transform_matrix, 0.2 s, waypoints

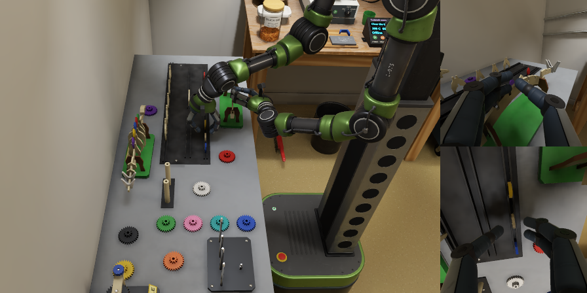R 514 -13 919, -9 0 -100, -100 0 9, 32, tips 0 -25 146, 12 24 147, -12 24 147. L 398 -148 988, 67 -74 -8, -74 -65 -17, 3, tips 0 11 146, 12 -10 147, -12 -9 146. Base. Camera 549 1067 1945, -6 -69 -72, -100 4 5
right matrix: -0.002 -0.996 -0.087 0.514 -1.000 0.002 -0.001 -0.013 0.001 0.087 -0.996 0.919; gripper: 0.032; thumb: 0.000 -0.025 0.146; index: 0.012 0.024 0.147; middle: -0.012 0.024 0.147
left matrix: -0.077 -0.737 0.671 0.398 -0.174 -0.653 -0.737 -0.148 0.982 -0.173 -0.078 0.988; gripper: 0.003; thumb: 0.000 0.011 0.146; index: 0.012 -0.010 0.147; middle: -0.012 -0.009 0.146
base: 0.000 0.000 0.000

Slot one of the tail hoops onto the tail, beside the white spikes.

right matrix: -0.002 -0.996 -0.087 0.513 -1.000 0.002 -0.001 -0.013 0.001 0.087 -0.996 0.913; gripper: 0.022; thumb: 0.000 -0.019 0.146; index: 0.012 0.019 0.147; middle: -0.012 0.019 0.147
left matrix: -0.065 -0.738 0.672 0.397 -0.177 -0.654 -0.736 -0.146 0.982 -0.167 -0.088 0.983; thumb: 0.000 0.010 0.146; index: 0.012 -0.009 0.147; middle: -0.012 -0.008 0.146
